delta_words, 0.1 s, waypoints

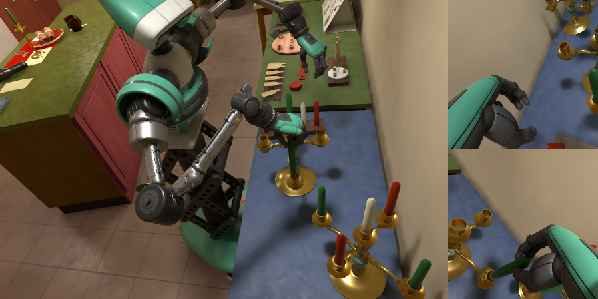R 52 665 651, 1 100 1, 99 -2 15, 11, tips 16 34 124, 24 60 125, 7 60 125, -10 43 56, -22 42 51. L 182 677 1012, 0 100 0, -62 0 79, 36, tips 15 -21 124, 23 -72 126, 6 -72 125, -10 -40 66, -22 -39 59. Base. Camera 1022, -15 70 70, 98 22 0

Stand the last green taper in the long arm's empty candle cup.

R right 2 down 7 near 1 tipright 1 close 11t503521492i498490496m499490495r500499500l500500500 L right 0t500500500i500500500m500500500r500500500l500500500 B500500500
